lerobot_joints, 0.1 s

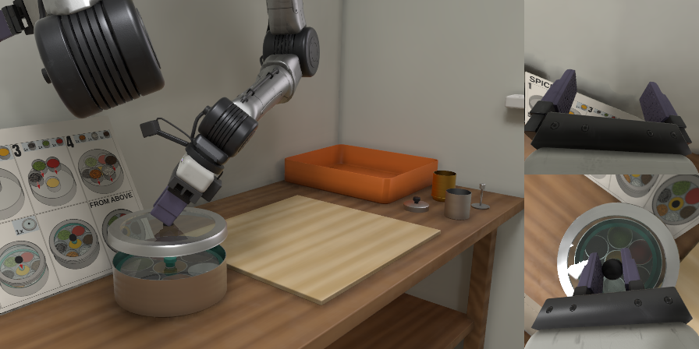R joints 6 26 -108 103 -40 -64 -102, 56 -7 145, 45 41 -79, 67 -74 0, 29. L joints -32 4 -44 137 -73 -55 -122, 281 80 441, 95 14 -27, 18 -98 12, 94. Torso joints 738. Base. Camera -601 572 429, 60 -76 -25, -79 -62 0
{"right_j1.pos": 5.7, "right_j2.pos": 26.4, "right_j3.pos": -107.5, "right_j4.pos": 103.4, "right_j5.pos": -40.1, "right_j6.pos": -63.7, "right_j7.pos": -102.3, "right_grip.pos": 31, "left_j1.pos": -32.3, "left_j2.pos": 4.0, "left_j3.pos": -44.2, "left_j4.pos": 137.5, "left_j5.pos": -72.9, "left_j6.pos": -54.6, "left_j7.pos": -121.6, "left_grip.pos": 100, "t1.pos": 737.8, "forward.pos": 0.0, "left.pos": 0.0, "turn_left.pos": 0.0}

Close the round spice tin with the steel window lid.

{"right_j1.pos": 5.5, "right_j2.pos": 26.2, "right_j3.pos": -107.5, "right_j4.pos": 101.9, "right_j5.pos": -40.6, "right_j6.pos": -62.8, "right_j7.pos": -101.4, "right_grip.pos": 20, "left_j1.pos": -32.3, "left_j2.pos": 4.0, "left_j3.pos": -44.1, "left_j4.pos": 137.5, "left_j5.pos": -72.9, "left_j6.pos": -54.6, "left_j7.pos": -121.6, "left_grip.pos": 100, "t1.pos": 737.8, "forward.pos": 0.0, "left.pos": 0.0, "turn_left.pos": 0.0}
